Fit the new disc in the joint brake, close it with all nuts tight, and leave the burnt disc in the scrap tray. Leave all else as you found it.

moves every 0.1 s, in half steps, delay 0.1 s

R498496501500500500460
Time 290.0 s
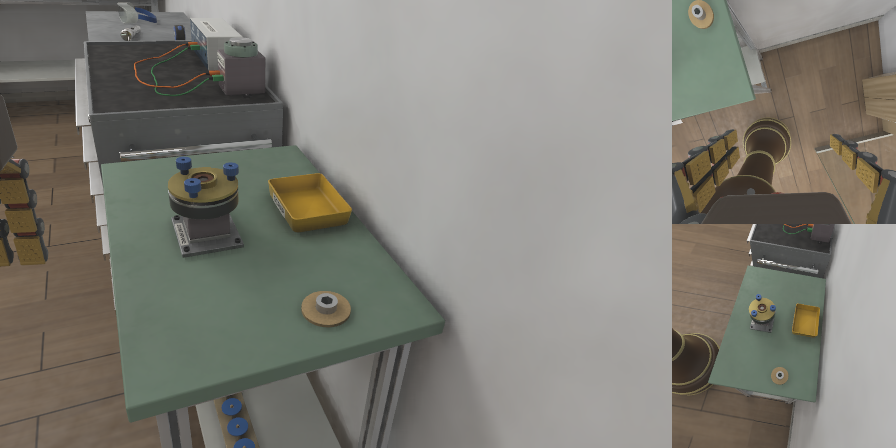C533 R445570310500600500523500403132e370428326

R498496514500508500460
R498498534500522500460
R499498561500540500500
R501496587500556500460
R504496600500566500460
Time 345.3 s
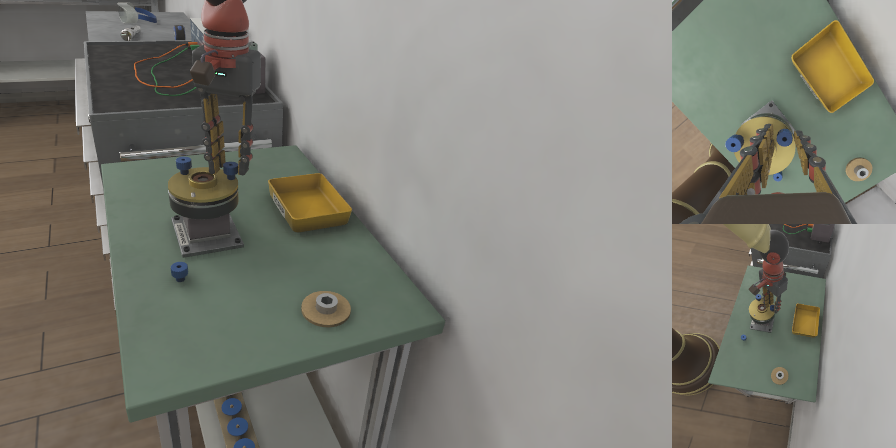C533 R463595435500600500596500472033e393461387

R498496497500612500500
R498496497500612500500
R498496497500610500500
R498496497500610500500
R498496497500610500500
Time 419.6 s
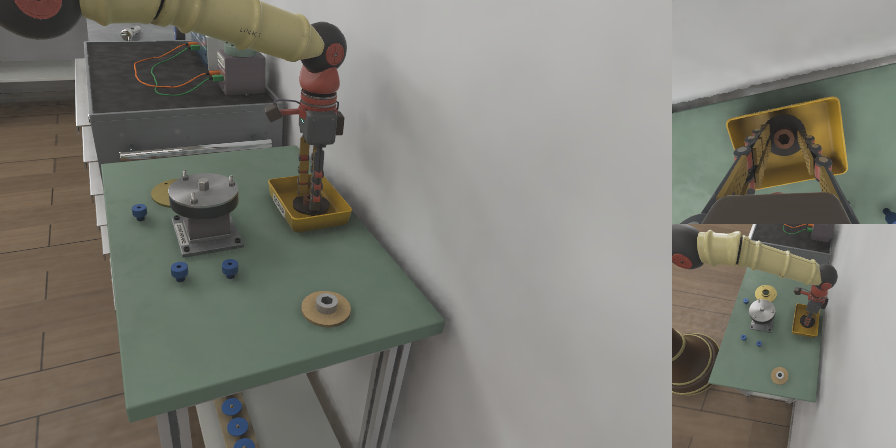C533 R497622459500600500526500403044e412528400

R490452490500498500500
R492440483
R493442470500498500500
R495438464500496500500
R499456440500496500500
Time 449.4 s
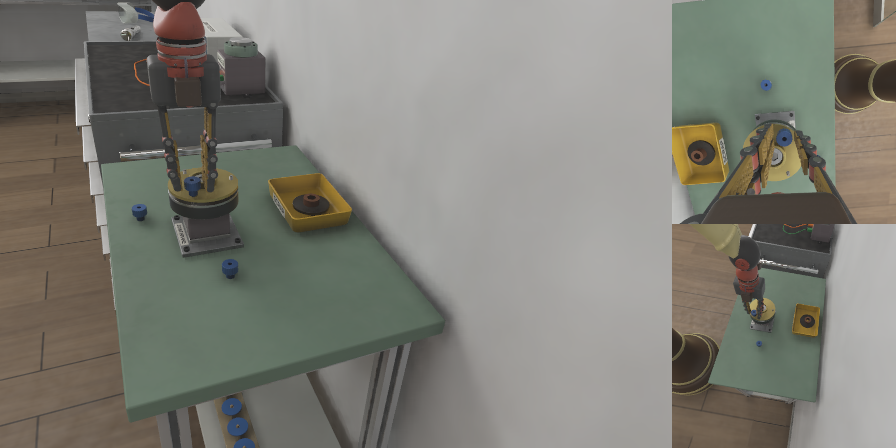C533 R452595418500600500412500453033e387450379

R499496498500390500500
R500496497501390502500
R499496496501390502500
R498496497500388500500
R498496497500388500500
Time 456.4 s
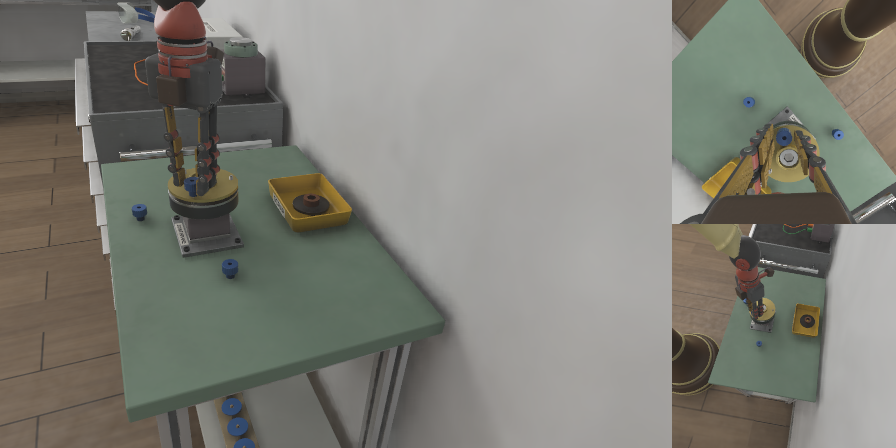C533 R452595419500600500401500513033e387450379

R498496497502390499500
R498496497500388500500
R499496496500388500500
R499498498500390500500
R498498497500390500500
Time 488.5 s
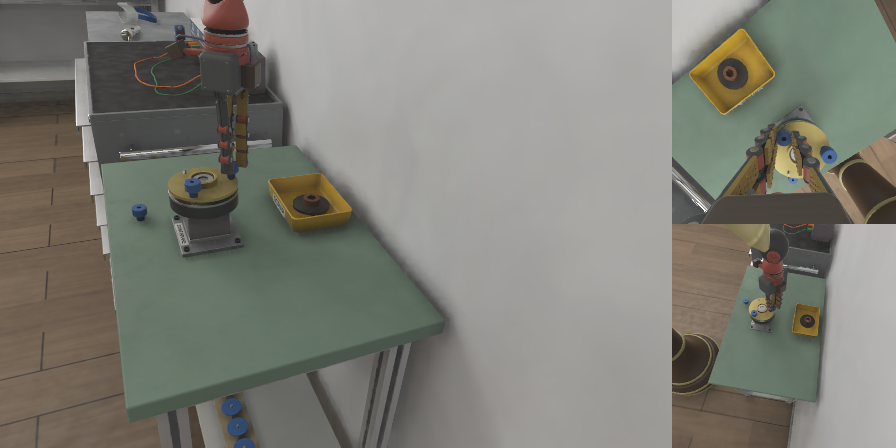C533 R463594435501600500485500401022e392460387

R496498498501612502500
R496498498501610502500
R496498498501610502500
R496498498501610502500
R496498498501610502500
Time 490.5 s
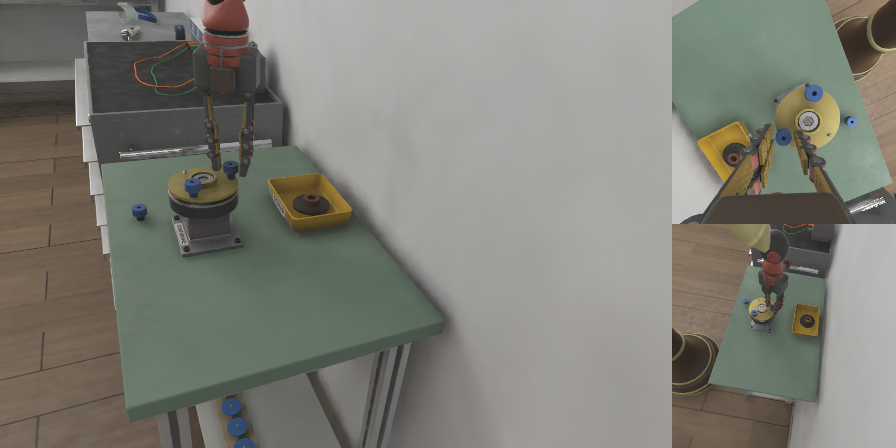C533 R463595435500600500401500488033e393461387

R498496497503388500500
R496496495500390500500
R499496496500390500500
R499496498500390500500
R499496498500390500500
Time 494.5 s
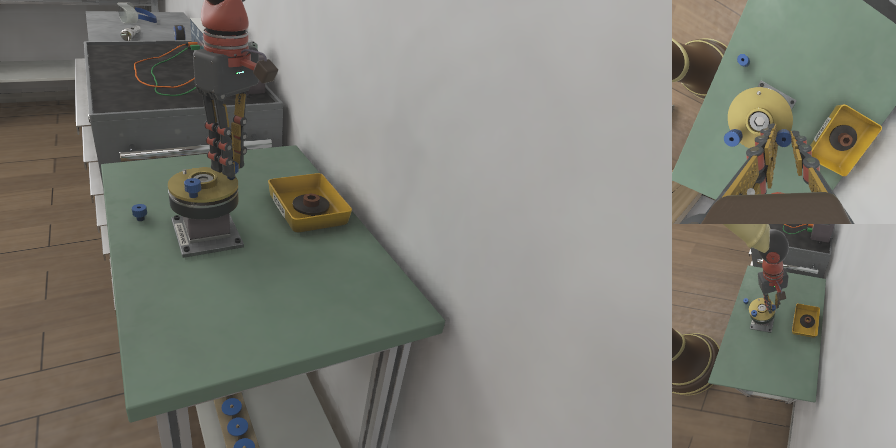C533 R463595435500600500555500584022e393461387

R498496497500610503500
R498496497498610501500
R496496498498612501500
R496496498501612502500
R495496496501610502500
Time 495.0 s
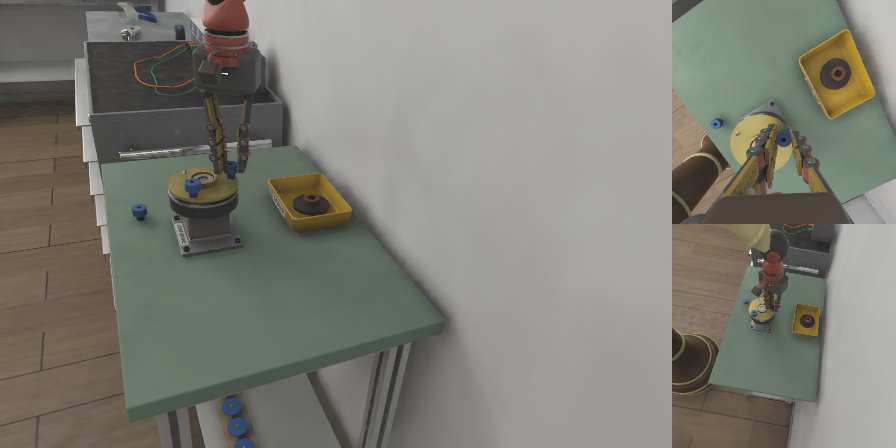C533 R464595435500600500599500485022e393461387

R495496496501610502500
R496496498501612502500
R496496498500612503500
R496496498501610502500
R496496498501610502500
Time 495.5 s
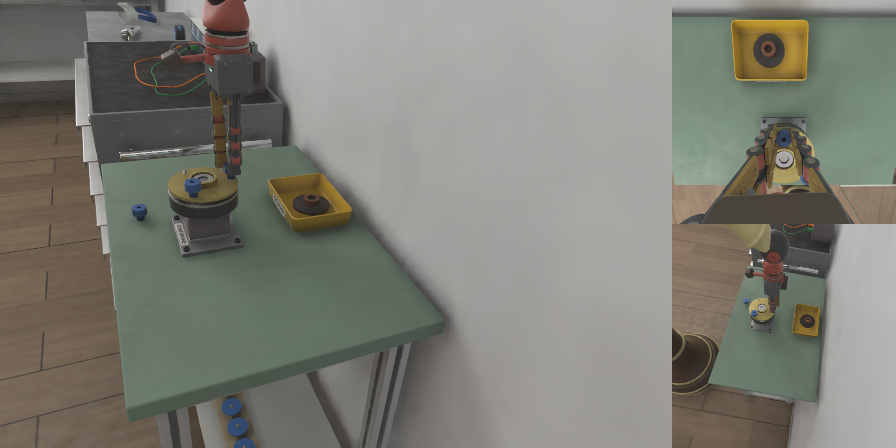C533 R464595435500600500537500407022e393461387

R496496498501612502500
R494496499501612502500
R494496499501610502500
R494496499501610502500
R496496501501612502500
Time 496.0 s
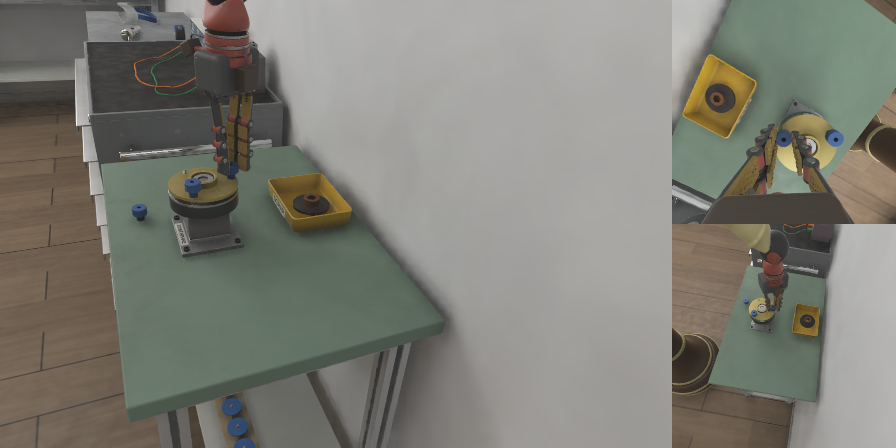C533 R464595435500600500439500421022e393461387

R496496501501612502500
R496496501501610502500
R497496500501610502500
R497496500500612500500
R497496500500612500500
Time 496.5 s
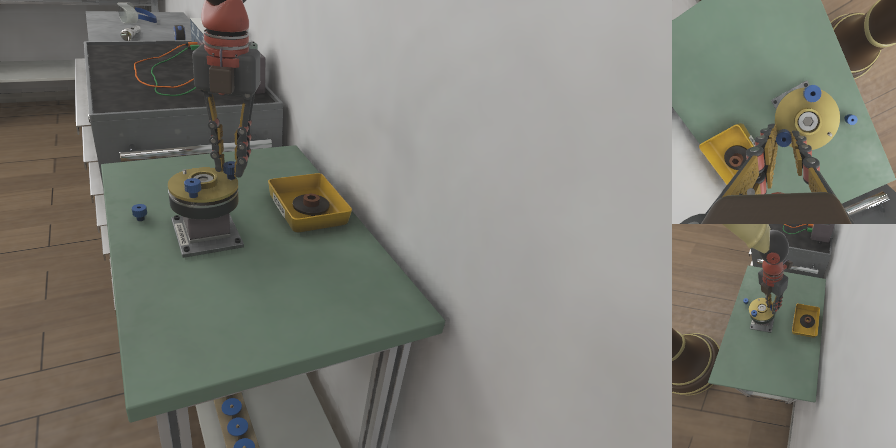C533 R463595435500600500401500513022e393461387

R497496500501604502511
R497496500501564502500
R497496500500524500500
hold
hold
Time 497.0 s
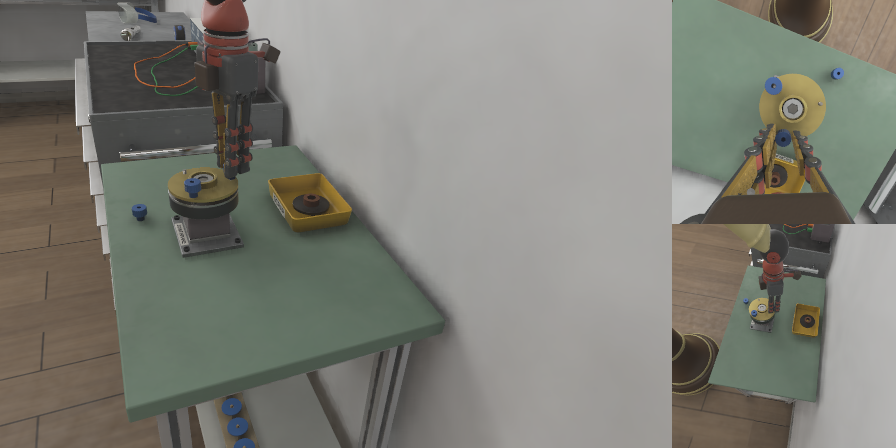C533 R463595435500600500426500568029e393461387

hold
R499494496502492499500
R499494496502452499500
R498496497500412500500
R499498498500394500500
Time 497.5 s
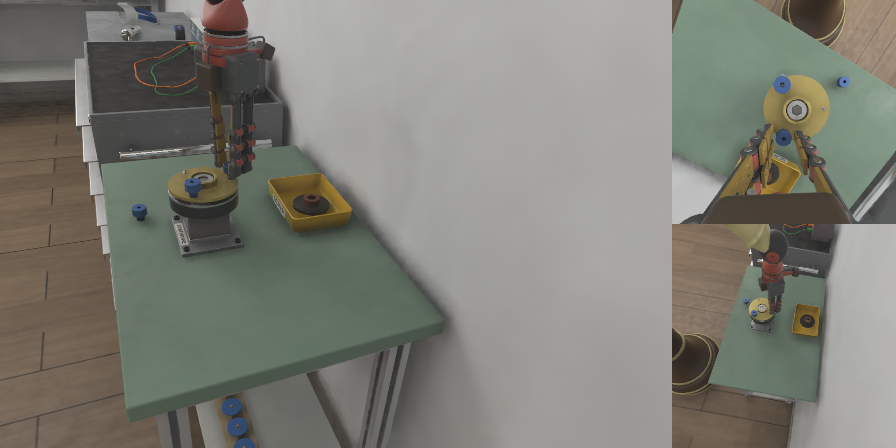C533 R463594435500600500412500548033e392460387

R499496498500390500500
R498496497500388500500
R498496497502388499500
R498496497502390499500
R498494497500390500500
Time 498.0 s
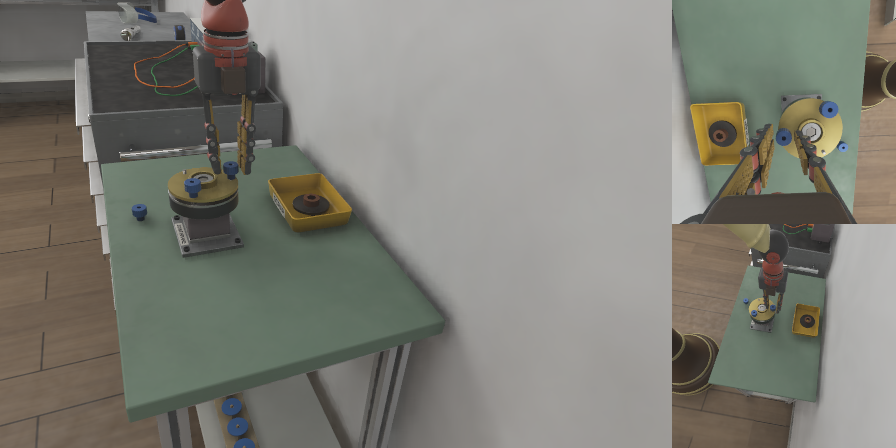C533 R463595435500600500414501449033e393461387

R498496497500388500500
R499498498500388500500
R498498497500390500500
R498496497500390500500
R498494497502390499500
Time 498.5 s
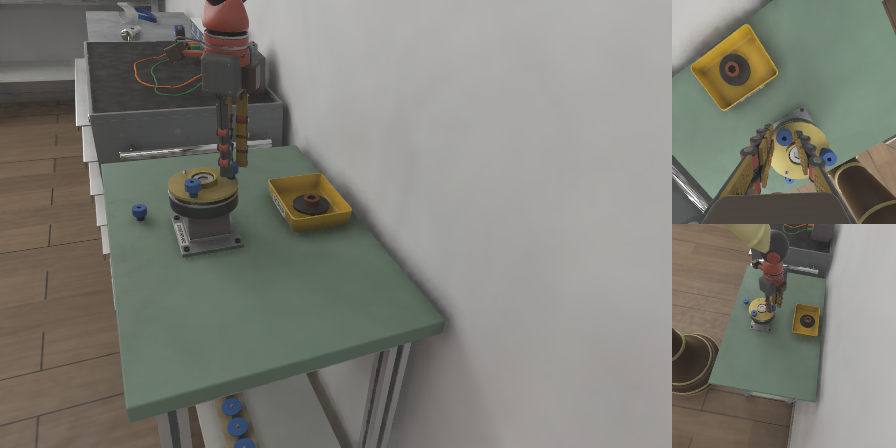C533 R463595435500600500501500400033e393461387

R499494498502390499500
R498496497500390500500
R498498497500390500500
R499498498500388500500
R500496497502388499500
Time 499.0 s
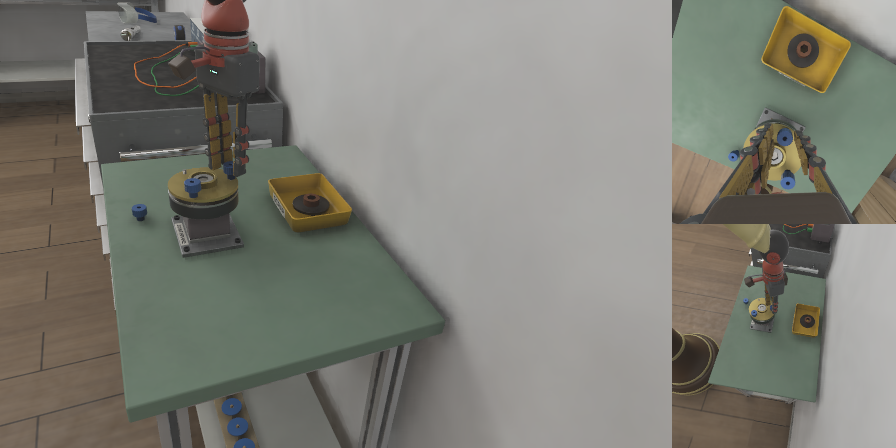C533 R463595435500600500586501450033e393461387

R498496497502390499500
R498494497502390499500
R498496497502390499500
R498496497502390499500
R498496497499388498500
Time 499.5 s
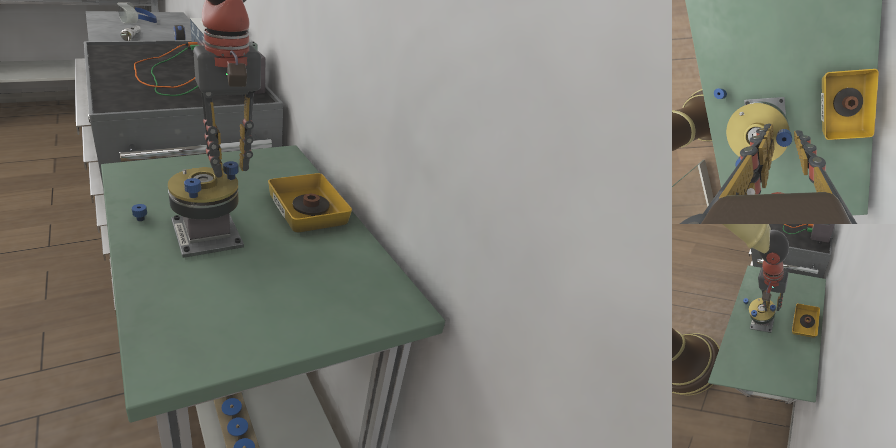C533 R463595435500600501587500549033e393461387

R499496498499396498500
R499496498500436500500
R498496497
R498496497502496499500
R498496497502500499467
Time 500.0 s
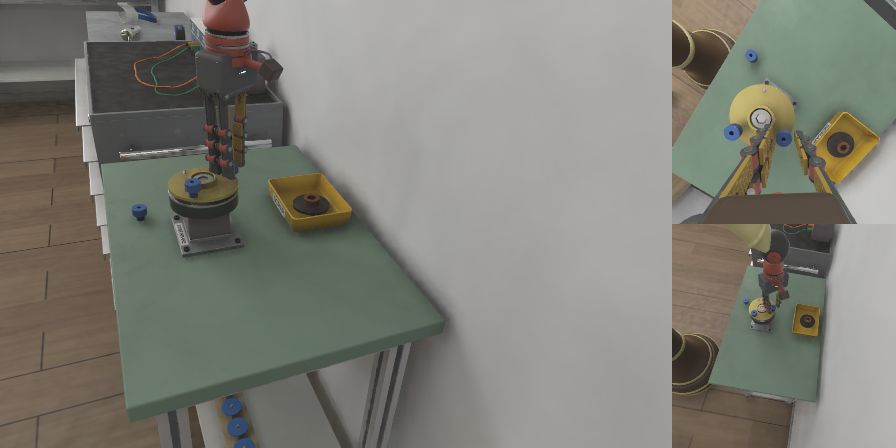C533 R463595435500600500544500590033e393461387

hold
hold
hold
hold
hold
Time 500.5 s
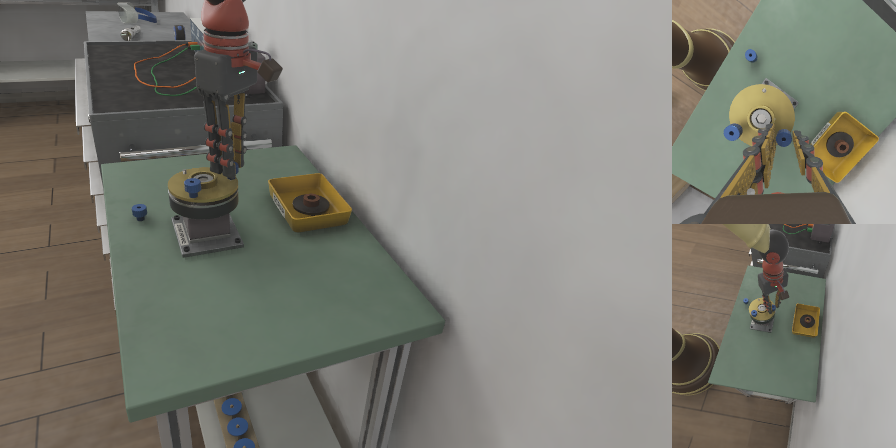C533 R463595435500600500544500590025e393461387

hold
hold
hold
hold
hold
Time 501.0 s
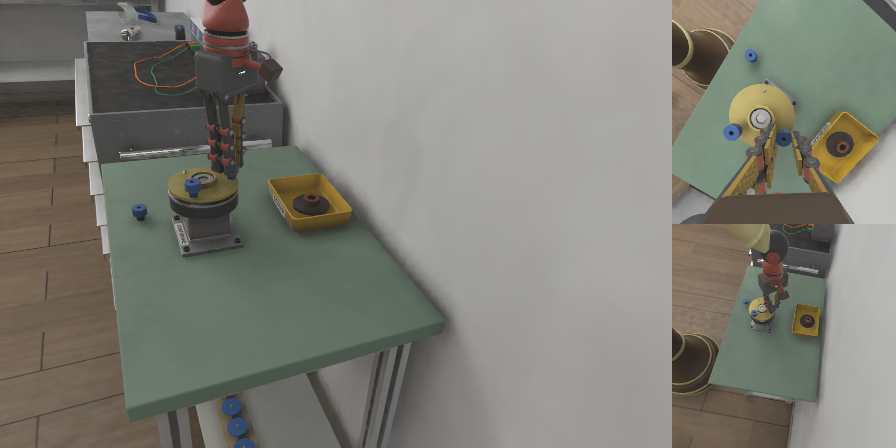C533 R463595435500600500544500590022e393461387

hold
R498496497500546500500
R498496497500592500500
R498496497498610501500
R498496497500610503500
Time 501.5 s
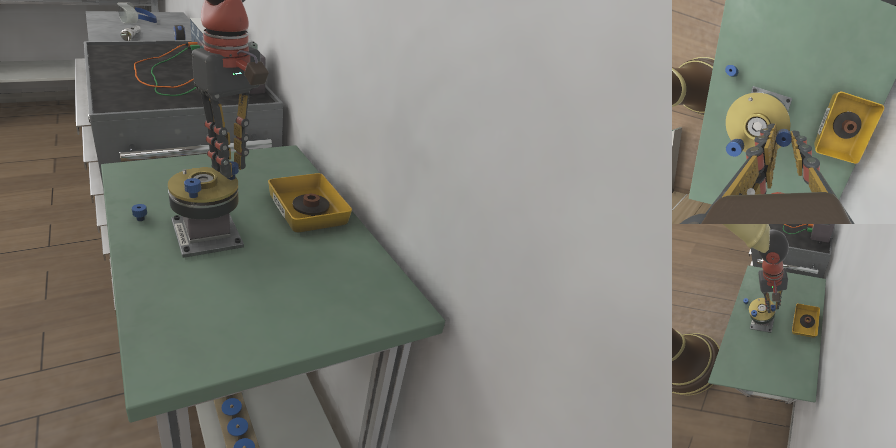C533 R463595435500600500578499563022e392461387

R496496498501610502500
R496496498500612500500
R496496498498612501500
R496496498500610503500
R496496498501610502500
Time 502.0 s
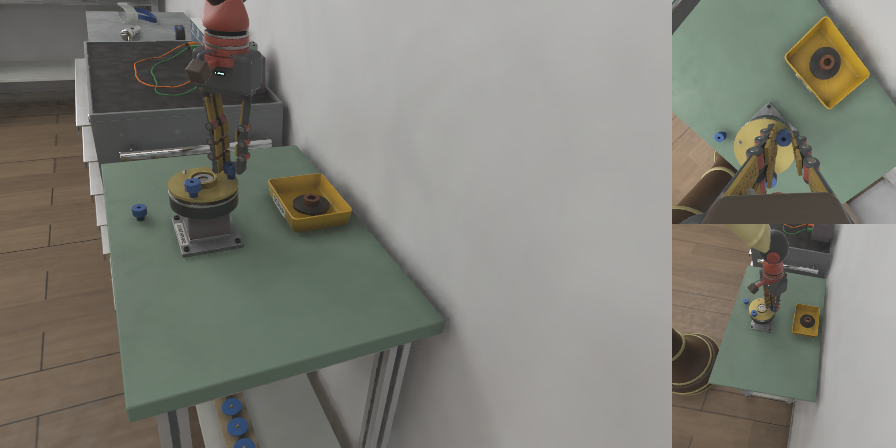C533 R464595435500600500593500464022e392461387

R496496498501610502500
R496496498501612502500
R496496498501612502500
R496496498501610502500
R496496498501610502500
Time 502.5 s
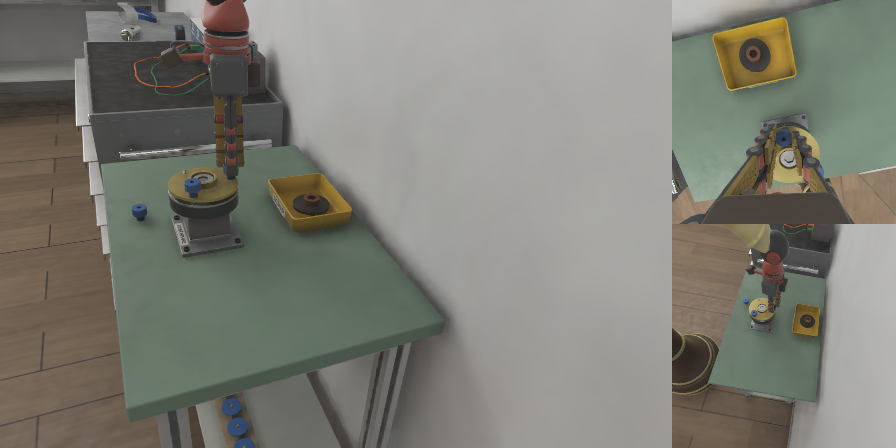C533 R464595435500600500517500401022e393461387

R496496498501612502500
R497496500501612502500
R497496500500610500500
R497496500500610500500
R497496500500610500500
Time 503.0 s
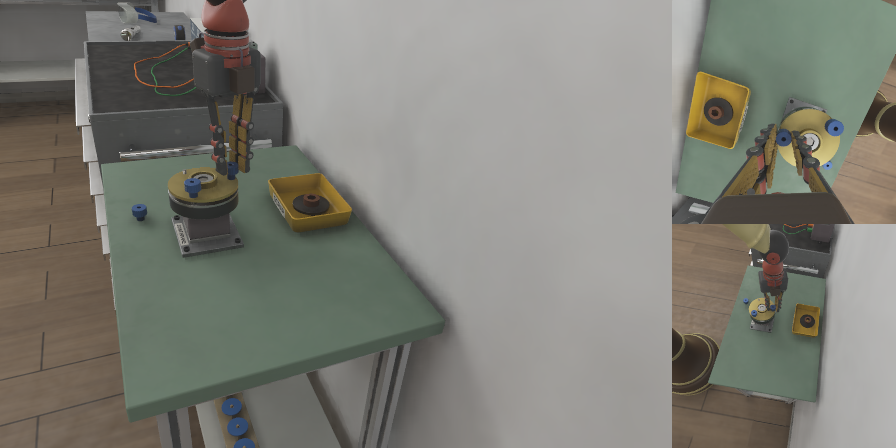C533 R463595435500600500424500436022e393461387

R497496500501612502500
R497496500501612502500
R497496500500610500500
R499496498500610500500
R499496498500604500511
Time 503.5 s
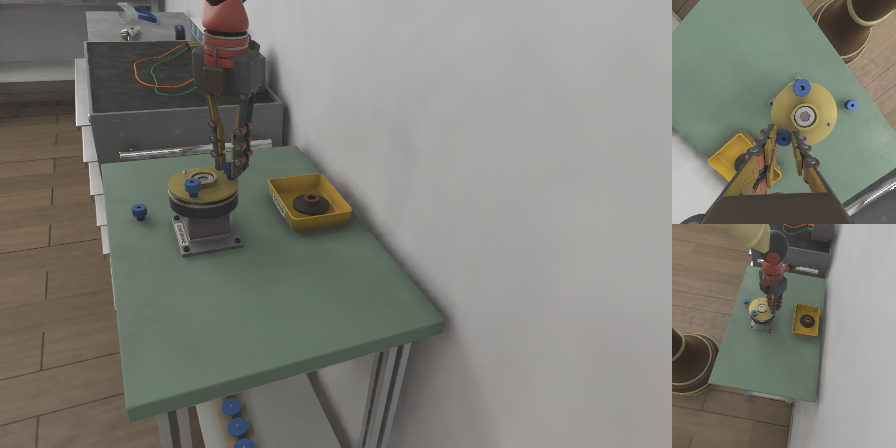C533 R463595435500600500406500533022e393461387

R499496498500566500500
hold
hold
hold
hold
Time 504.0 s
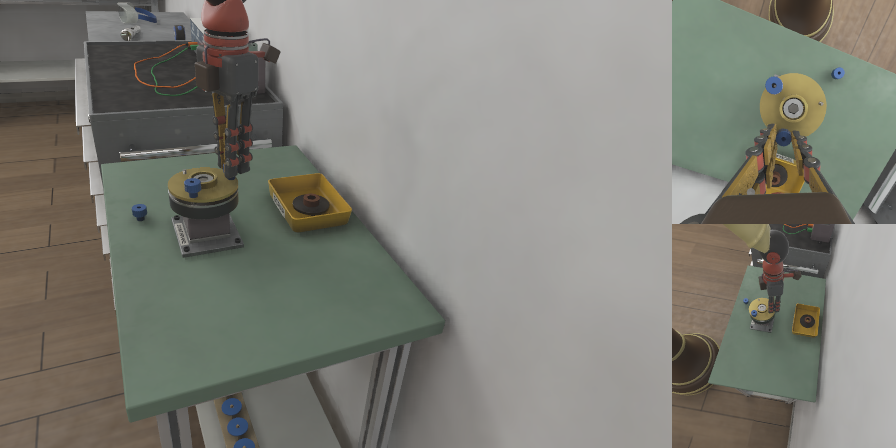C533 R463595435500600500426500567023e393461387

R498496497
hold
R498496497500492500500
R498496497500454500500
R498496497500414500500
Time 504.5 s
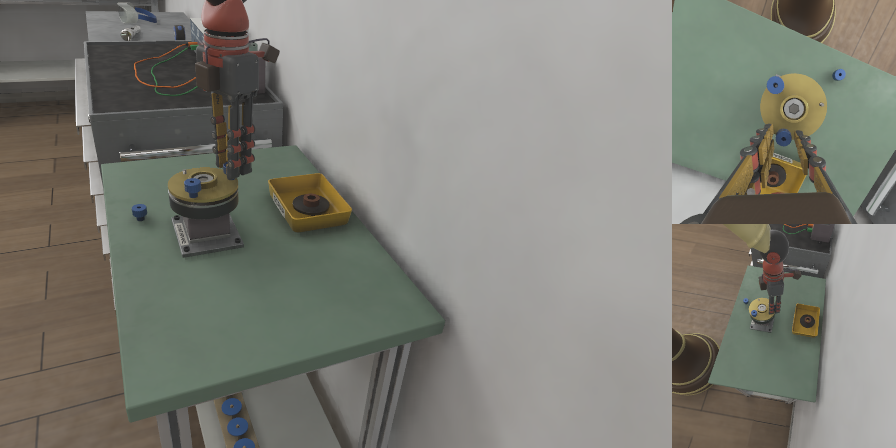C533 R463595435500600500424500565033e393461387

R498496497502394499500
R499496498503390500500
R498496497500388500500
R498496497500388500500
R498496497500390500500
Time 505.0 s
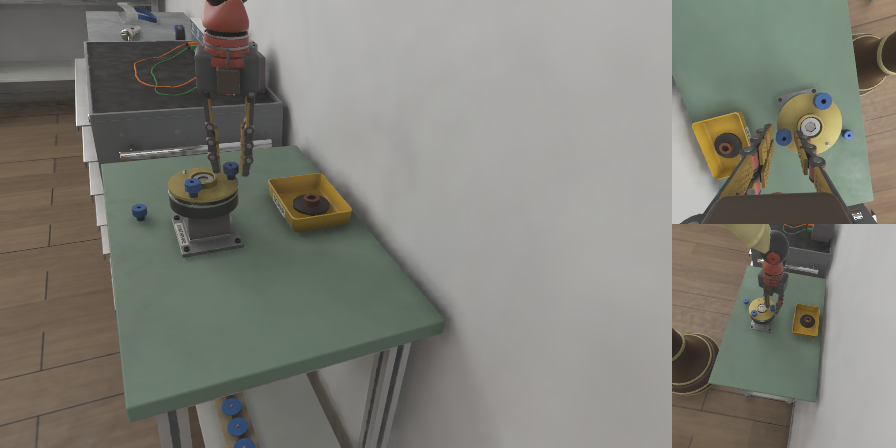C533 R463595435500600500405500467033e393461387

R498496497502390499500
R498496497502390499500
R498496497500390500500
R499496498500388500500
R499496498500388500500
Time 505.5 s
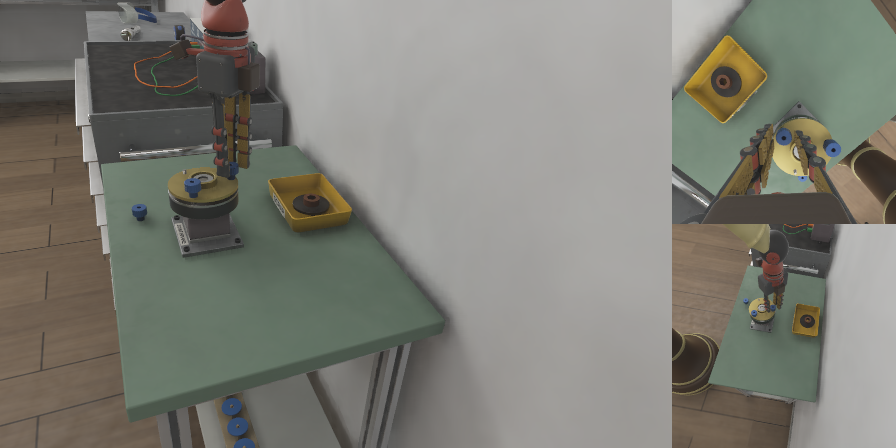C533 R463595435500600500480500402033e393461387

R499496496502390499500
R498496497502390499500
R498496497500390500500
R498496497500390500500
R499498498502390499500
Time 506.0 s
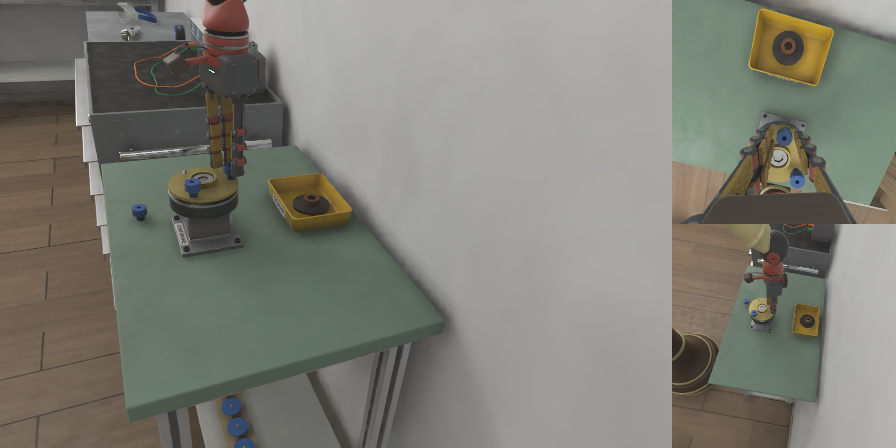C533 R463595435500600500567500426033e393461387

R499496498502388499500
R498496497500388500500
R498496497502390499500
R498496497502390499500
R498494497500390497500
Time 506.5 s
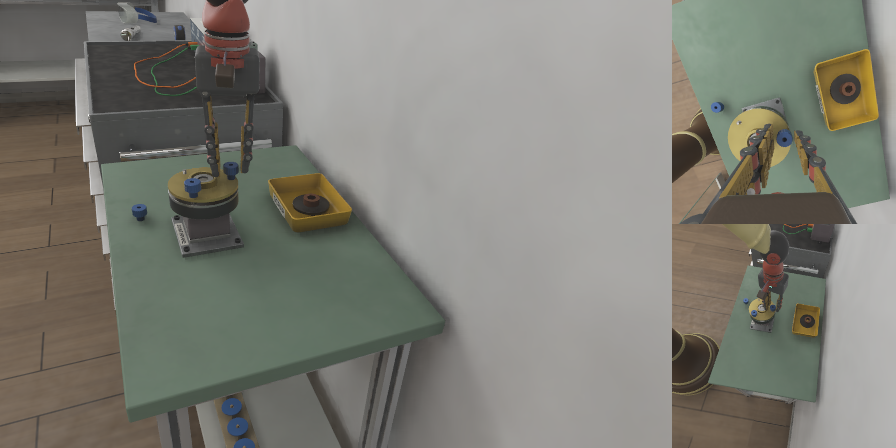C533 R463595435500600501595500530033e393461387

R499496498500390497500
R499496498500396500500
R498498497500434500500
hold
hold
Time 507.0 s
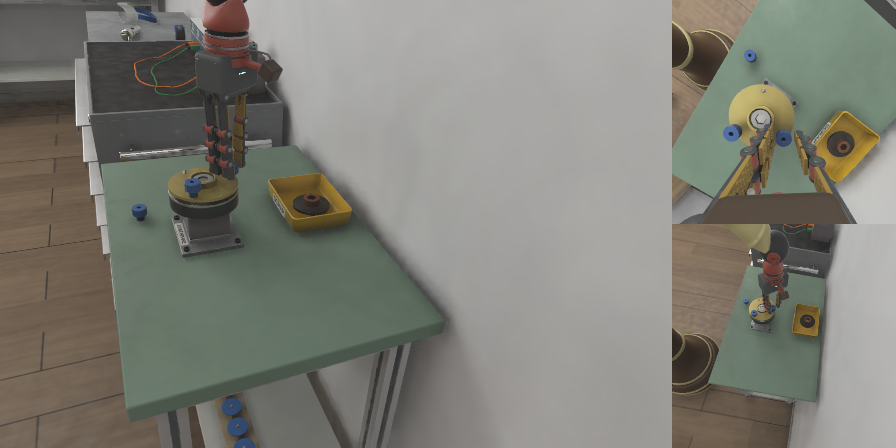C533 R463595435500600500544500590033e393461387

R498494497500500500467
hold
hold
hold
hold
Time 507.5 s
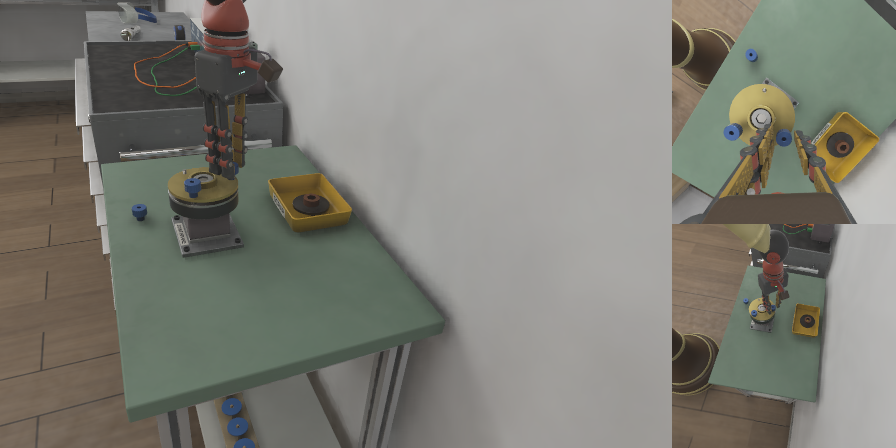C533 R463595435500600500544500590033e393461387

hold
hold
hold
hold
hold
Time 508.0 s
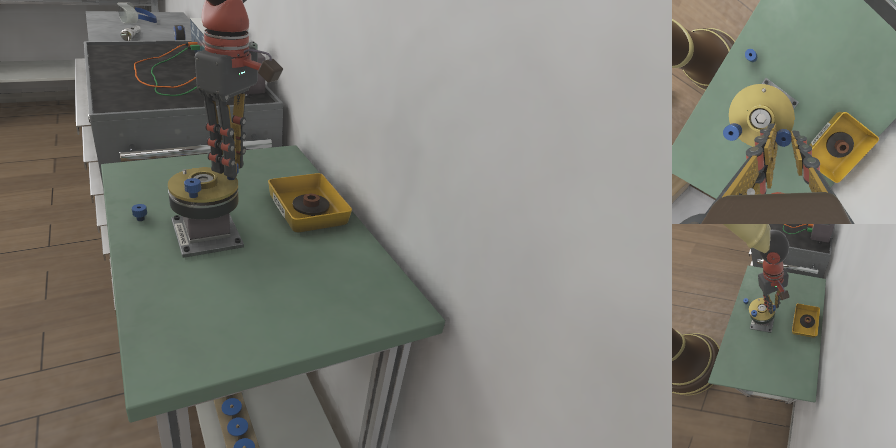C533 R463595435500600500544500590022e393461387

hold
hold
R498496497500546500500
R498496497500592500500
R498496497500610500500
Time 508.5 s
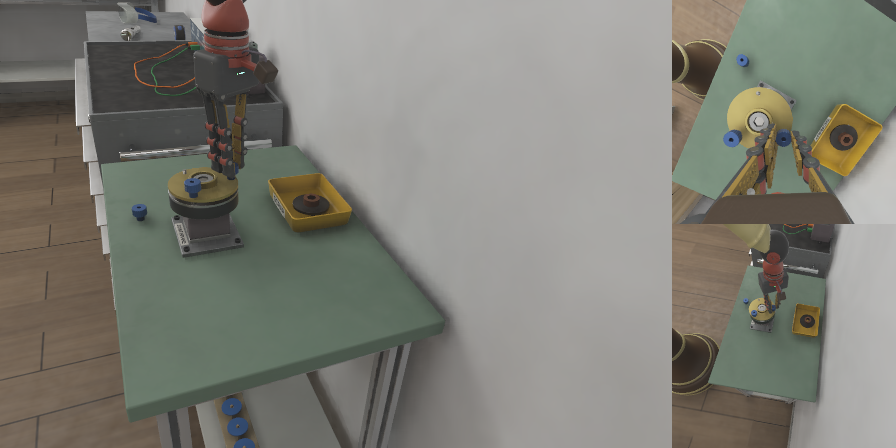C533 R463595435500600500564500577022e393461387

R498496497501610502500
R496496495501612502500
R496496495498612501500
R495496496498610501500
R495496496500610503500
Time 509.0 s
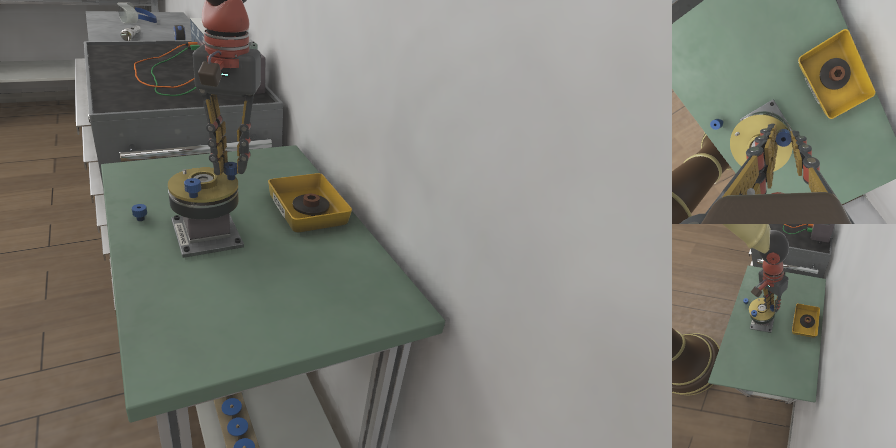C533 R464595435500600500599500484022e393461387

R495496496501612502500
R495496496501612502500
R496496498501610502500
R496496498500610503500
R496496498501610502500
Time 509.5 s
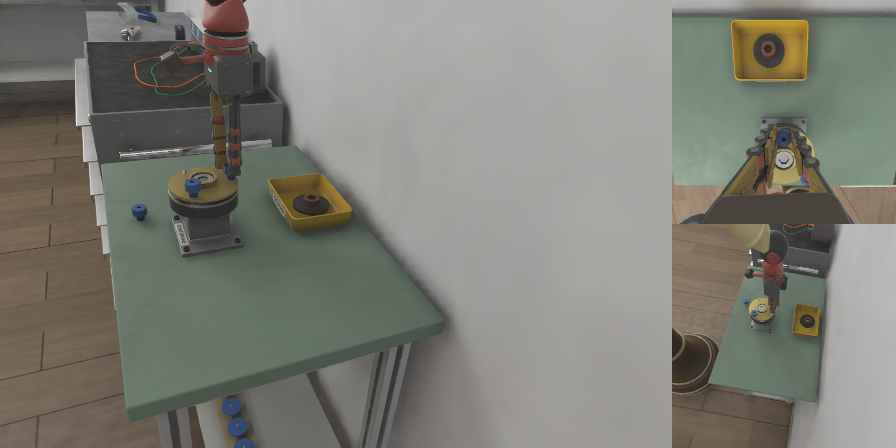C533 R464595435501600500537500407022e392461387

R496496498501612502500
R496496498501612502500
R497496500501610502500
R497496500501610502500
R497496500500612500500
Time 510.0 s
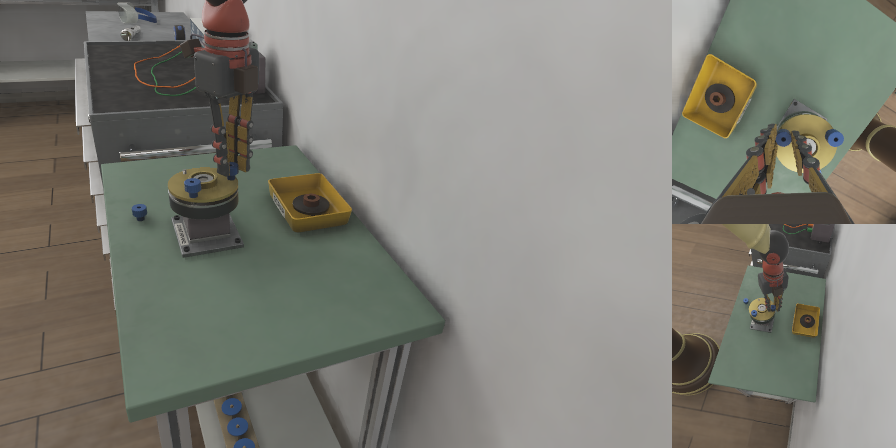C533 R463595435500600500447500415022e393461387

R497496500500612500500
R497496500500610500500
R497496500501610502500
R497496500501610502500
R499496498500610500500
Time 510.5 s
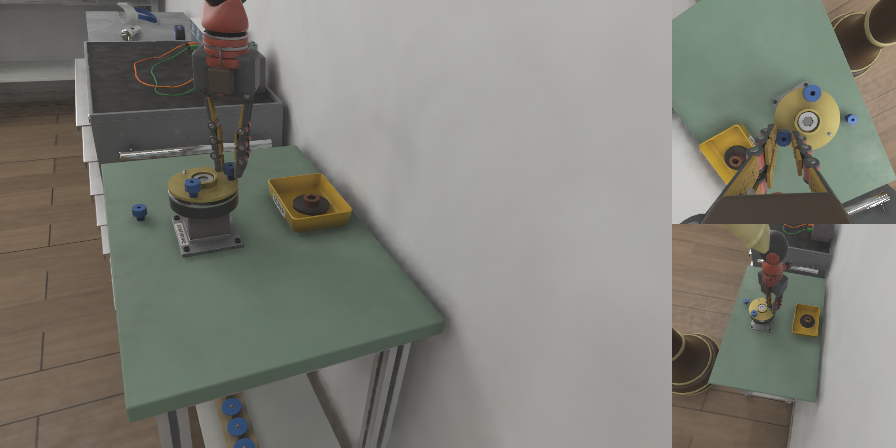C533 R463595435500600500400500503022e393461387

R499496498500604500511
R499496498501566502500
hold
R499496498500504500500
hold
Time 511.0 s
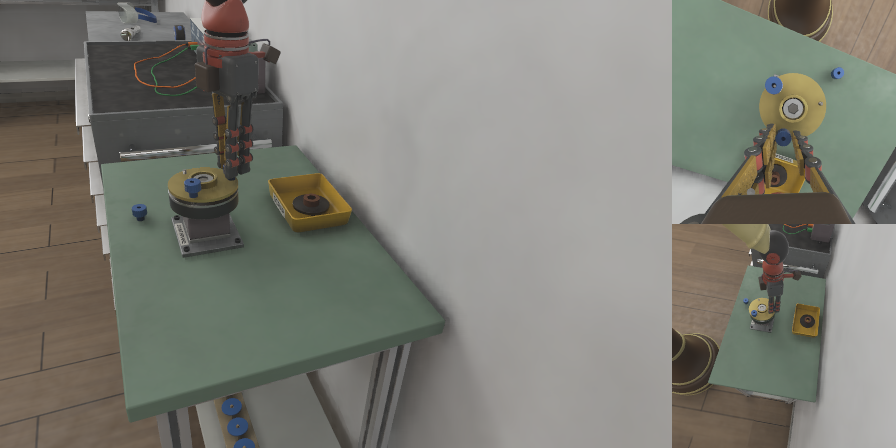C533 R463595435500600501426500567026e393461387

hold
R498496497500492500500
R498496497500454500500
R498496497500412500500
R498496497502392499500
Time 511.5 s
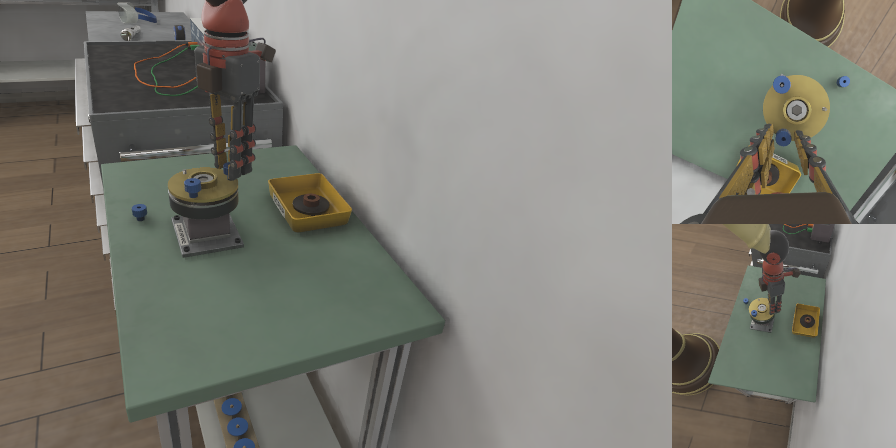C533 R463595435500600500412500548033e393461387

R498496497502390499500
R498496497500390500500
R498496497500390500500
R499496498500390500500
R499496498500390500500
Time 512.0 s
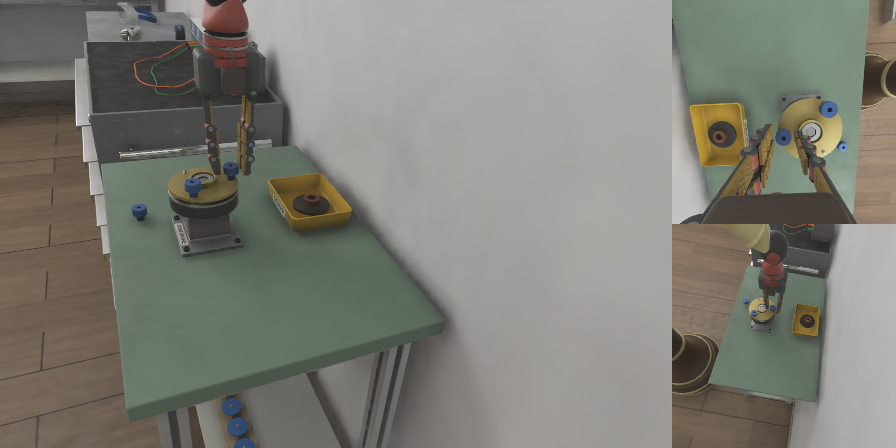C533 R463595435500600500409500459033e393461387

R498496497500390500500
R498496497502390499500
R499496496502390499500
R499496496500390500500
R498496497500390500500
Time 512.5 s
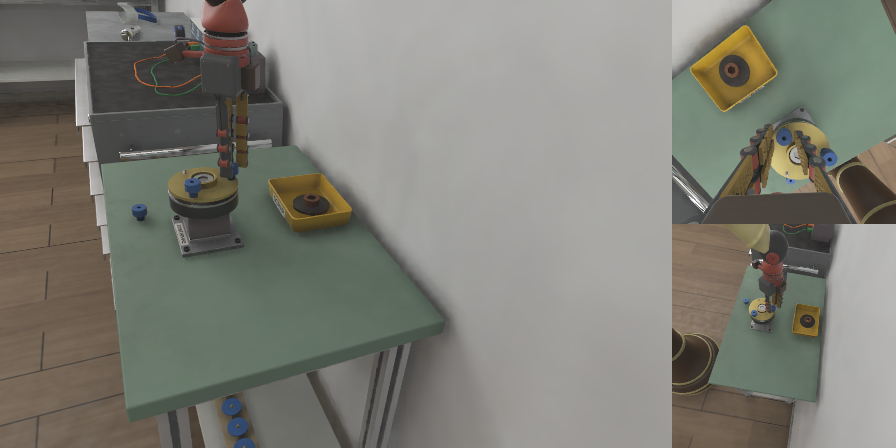C533 R463595435500600500489501401033e393461387

R499496498500390500500
R499496498500390500500
R498496497502390499500
R498496497502390499500
R498496497500390500500
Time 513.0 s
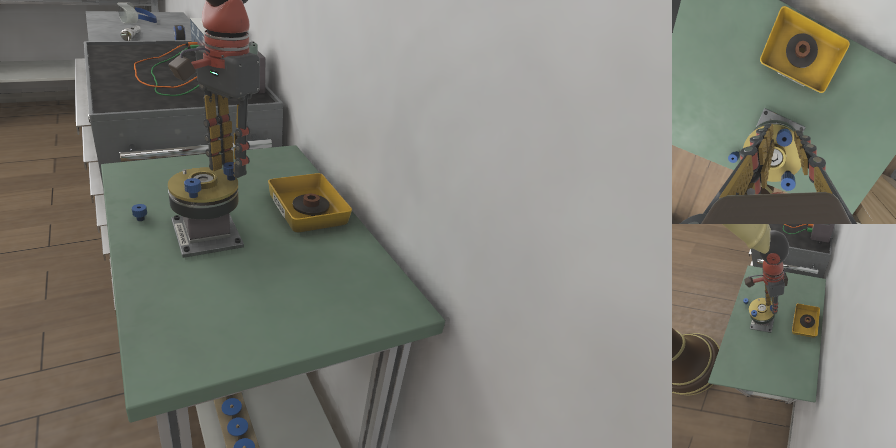C533 R463595435500600501586500448033e393461387

R498498497500390500500
R499498498502390499500
R499496498502390499500
R498494497502390499500
R498494497502390499500
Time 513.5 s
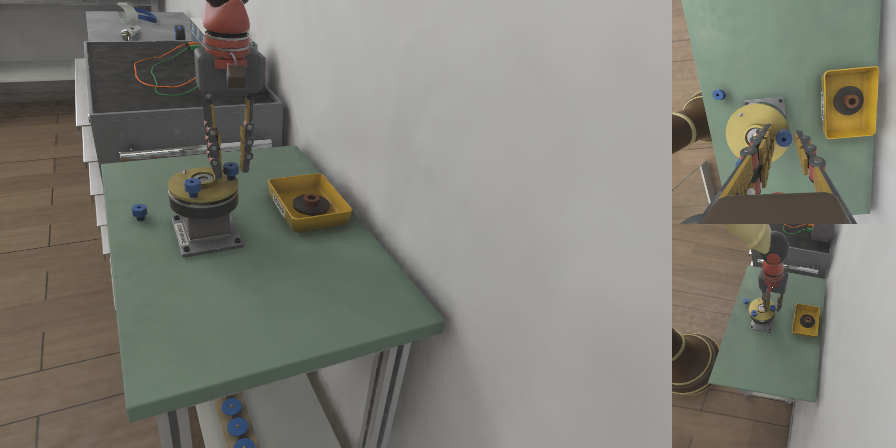C533 R463595435500600500588500547033e393461387

R498496497502390499500
R498498497499390498500
R498496497499390498500
R499496498502390499500
R499496498502398499500
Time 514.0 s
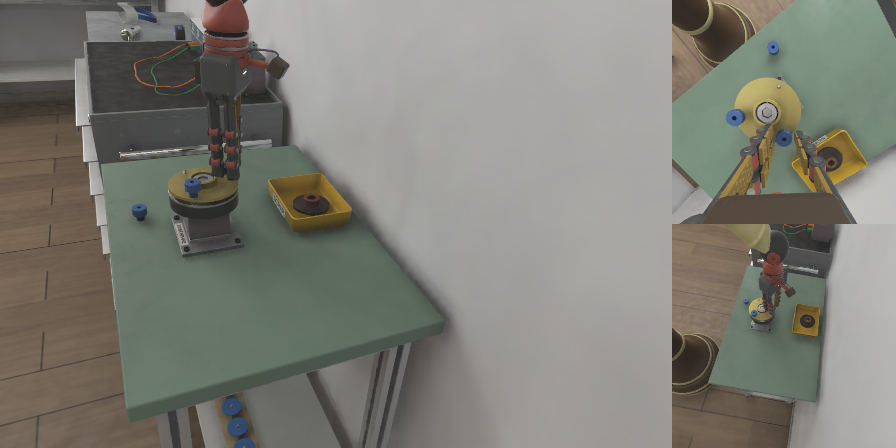C533 R463595435500600500505500600033e393461387

R498496497500436500500
R498496497500476500500
R498496497
R498496497500500500467
hold
hold
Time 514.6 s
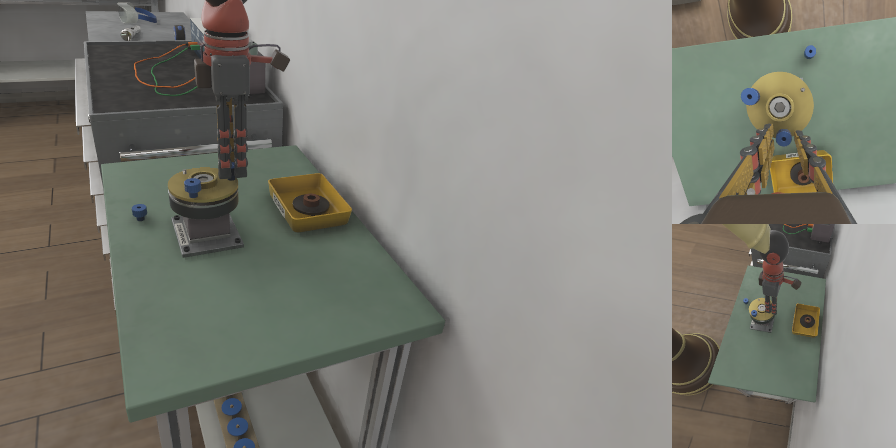C533 R463595435500600500466500594033e393461387

hold
hold
hold
hold
hold
